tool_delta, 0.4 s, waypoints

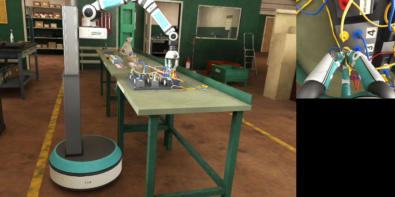R 189 290 1889, 0 100 0, -70 0 72, 4, tips 0 -10 148, 9 -3 148, 6 8 147, -5 9 148, -10 -3 148. Base. Camera 1259, 1 26 96, 100 -4 0

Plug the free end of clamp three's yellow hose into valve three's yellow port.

R501503519500500500496t500506496i494502495m497491497r503491495l510503494 B500500500
